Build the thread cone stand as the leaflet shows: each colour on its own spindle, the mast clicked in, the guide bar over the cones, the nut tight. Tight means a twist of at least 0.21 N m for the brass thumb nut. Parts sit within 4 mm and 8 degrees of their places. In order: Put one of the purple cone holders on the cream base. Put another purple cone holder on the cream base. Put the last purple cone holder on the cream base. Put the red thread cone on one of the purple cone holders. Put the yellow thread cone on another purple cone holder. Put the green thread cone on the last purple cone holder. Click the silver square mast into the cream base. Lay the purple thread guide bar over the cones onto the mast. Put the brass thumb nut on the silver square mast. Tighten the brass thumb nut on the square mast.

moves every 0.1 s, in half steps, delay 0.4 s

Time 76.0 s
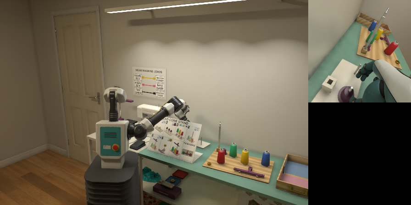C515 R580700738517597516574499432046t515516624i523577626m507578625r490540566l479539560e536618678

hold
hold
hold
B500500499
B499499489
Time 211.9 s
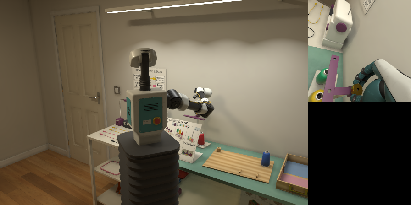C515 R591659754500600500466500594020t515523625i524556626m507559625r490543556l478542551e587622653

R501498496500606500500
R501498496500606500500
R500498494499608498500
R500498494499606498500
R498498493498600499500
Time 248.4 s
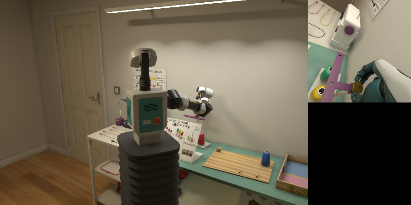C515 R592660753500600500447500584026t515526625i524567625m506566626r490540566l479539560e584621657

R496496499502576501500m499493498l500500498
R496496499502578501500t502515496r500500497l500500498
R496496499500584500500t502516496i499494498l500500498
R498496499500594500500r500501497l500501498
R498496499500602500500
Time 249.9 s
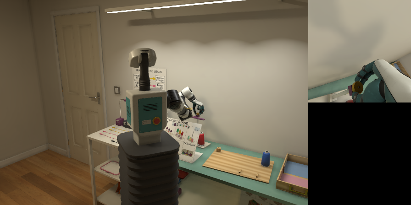C515 R592660753499600501600501504021t514528624i523564625m506565624r490542556l478542551e553634672

hold
hold
Rt502510497i500496499m500496498r500501500
R499496496500494500500t500502500i500499500m500499500r500501500
R499496498500468500500t500498500i500502500m500501500r500499500
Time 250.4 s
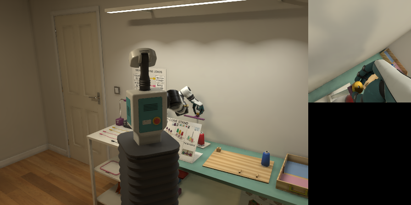C515 R592660753500600500599500487021t514528624i523564625m506565625r490542556l478542551e547627679

R499496498500440500500t500496500i500504500m500504500r500499500
R499496496500422500500i500504500
R499494496500410500500t500497500i500502500
R499494496499398502500
R497496497499394502500l500500501
R497496497501394502500t500499500i500501500r500499504l500499501
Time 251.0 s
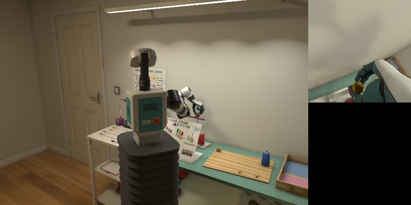C515 R592660753500600500600500508025t515526624i523566625m506567625r490542556l478542551e552633674

R494494498501394502500m500501500l501498505
R496492499501400502500i500502500r500499507l500499503
R496494499501410502500l501499505
R498494499501418502500r500500504l500499504
R500494500501424502500i500501501m501500501
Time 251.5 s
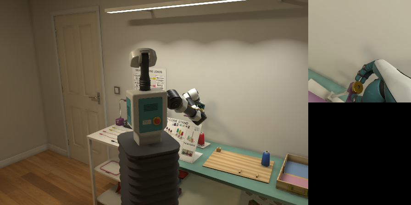C515 R592661753501600499557501582031t515523624i523569625m506570625r490541557l478542551e578635654

R500494500501426502500r500500502
R501496498501426502500l501500501
R496496499502448501500l501500501
R494496498502476501500
hold
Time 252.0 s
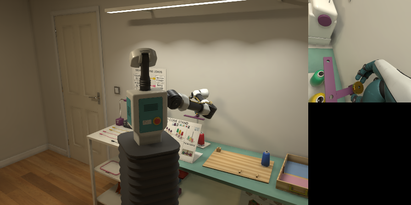C515 R592660753501600499480501598033t514523624i524571625m506571625r490540564l478539558e590622650

hold
hold
hold
Rt501503500i500495500m500496500
R499496496498502499500t501510500i500494500m500494500
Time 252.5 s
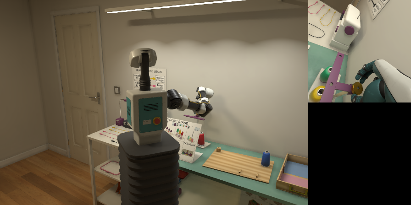C515 R592660753500600500446500584033t514523624i524571626m507570626r490540566l479539559e584621657

Ri500494500m500494500
R497496497500508500500t500499500i500494500m500494500
R497496497501532498500t500503499i500497499m500497499
R499498496501558498500t501511497i499496498m499496497r500500498l500500499
R497498495500572500500t502519495i499494498m499494497r500500497l500500497
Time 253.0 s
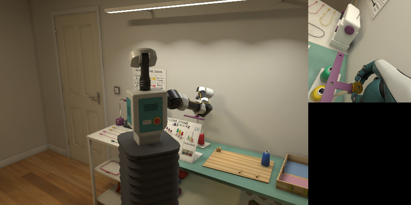C515 R592660753500600499447501585024t515527625i524566626m507566626r490540566l479539559e584621658

R495496496502574501500t503519495i499493498
R496496499502576501500t504517495i499491498m500493498r500500497l501500497
R496496499500584500500m500492497r500500497
R496496499500594500500l501501498
R496496501500604500500r500500497l500500498
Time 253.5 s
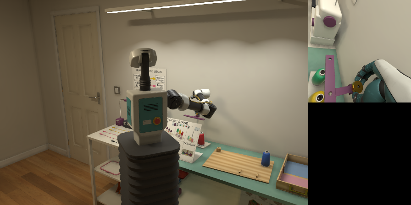C515 R592660752500600499485501599021t513529624i524565625m506564625r490540564l479539557e590621650

R498496499500606500500
R496496499498606499500t504517495i498491497m500494497r499501497l500500498
R496496499498606499500
R496496499498600499500
R496496499499590498500m500495498r500501499l500501499
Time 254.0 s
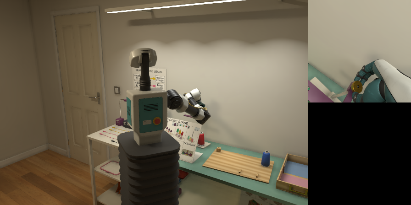C515 R593660752499600500562501579020t514529624i524564626m506563625r491540560l479540554e580633653

R496496499499580498500
R497496497498552499500
R497494497498522499500t506518495i499492498r500501499l500501499
hold
hold
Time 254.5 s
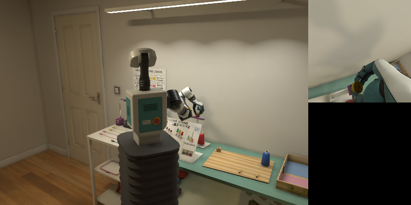C515 R592660752499600501600501503020t513528624i524564625m506563624r490541557l479540552e553634673

R499496498t505515496i499493498
R498496499500494500500t502506498i499497499m500498499
R498496499499468502500t500499500i500501500m500501500
R498496499499442502500t500497500i500503500m500503500
R499496498499424502500t500496500i500505500m500505500
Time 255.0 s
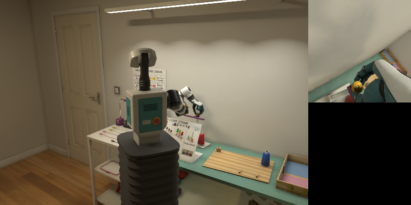C515 R592660752500600500599500487020t514528624i524564625m506563625r490542556l478542551e547628678

R497496497500410500500t500496500i500506500m500506500r500500503l500499503
R497494497500400500500i500504500r500499504
R495494495500394500500t501499500r500497505l501498506
R495494495499394502500t501500500r500499505
R495496496499394502500r500499504l500500503
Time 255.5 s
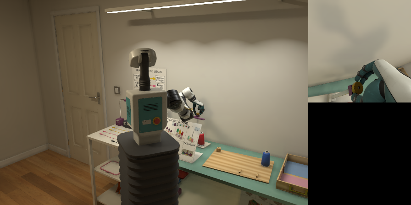C515 R593660753500600500596500529029t514524624i524568625m506567625r490542556l478542551e555636670

R494496498499398502500r500501503l500500502
R496494499501408502500r500500502l500500502
R498494499501416502500r500500502
R500494500501420502500
R500496500499424502500
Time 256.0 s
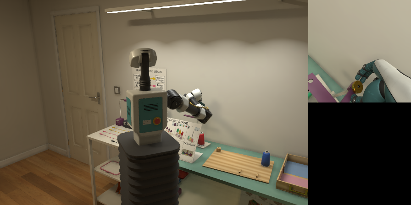C515 R592660752501600499534501594034t515522624i524571625m506571625r490540564l478540557e583631651

R498496499499426502500
R494496498502446501500
R495496496502474501500
hold
hold
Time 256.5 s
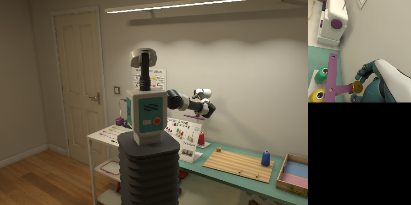C515 R592660753501600499462501593034t515522624i524571625m506571625r490540566l478540559e588621652

hold
hold
R499496498500502500500t500502500i500497500m500498500
R496496499t500509500i500492500m500492500
Rt500505500i500497500m500498500
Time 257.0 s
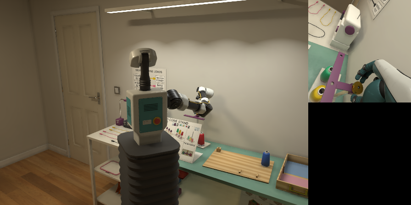C515 R592660753500600500446500584034t515522624i524571625m506571625r490540566l478540559e584621657

R497496497500506500500t501510498i499496499m500497499r500500497l501500498
R499496498500532500500t502516495i499495498m500496498
R499496498501558498500r500500497l501500497
R494496498502572499500t502517495i499493498m500494498r500500497
R494494498502576501500t501516496r500500497l500500498
R496494499502578501500r500500497l500500498
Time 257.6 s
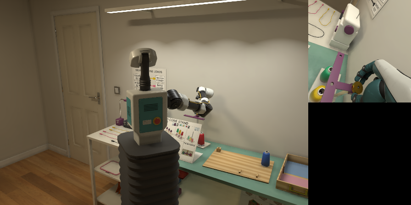C515 R592660753500600499448500586025t515526625i524566625m506567625r490540565l479540559e584621657

R496496501500582500500t503515496r500500497l500500498
R498496501501594498500l500501498
R498496499501602498500r500501498l500501498
R498496499501606498500
R498496499498606499500
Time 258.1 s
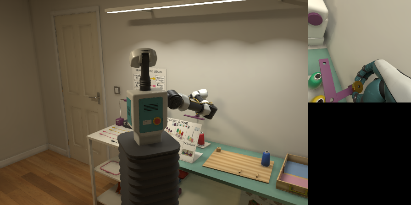C515 R592660752500600500506500600021t514528624i523564625m507565624r490540560l479540555e590623648

R498496499498606499500m499494498r499501499l500501499
R498496499499600498500
R499496498499590498500
R499496496499580498500r500501499l500500499
R497494495499554498500
